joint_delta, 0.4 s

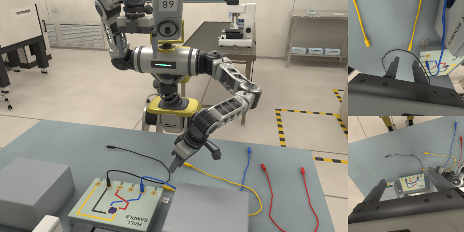R joints 152 -3 -128 57 -21 102 -135, 403 -3 429, 0 0 -100, 0 100 0, 110. L joints 81 34 -76 64 -75 84 96, 556 161 97, -5 -46 -89, 93 -34 12, 36. Torso joints 389. Base. Camera 1293 347 684, -86 -22 -46, -24 97 -2

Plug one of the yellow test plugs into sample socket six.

R500500500500500500500500 L463432490363518506479500 B500500500
